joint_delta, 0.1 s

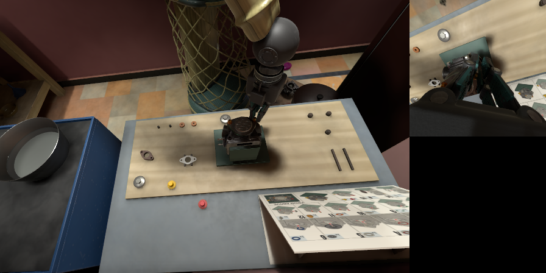R joints 145 41 -5 109 129 39 -84, 637 -513 179, 0 0 -100, 99 14 0, 9. Torso joints 743. Camera 784 -843 670, -39 29 -87, 74 67 -10

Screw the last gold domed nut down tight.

R481441466484605463726497
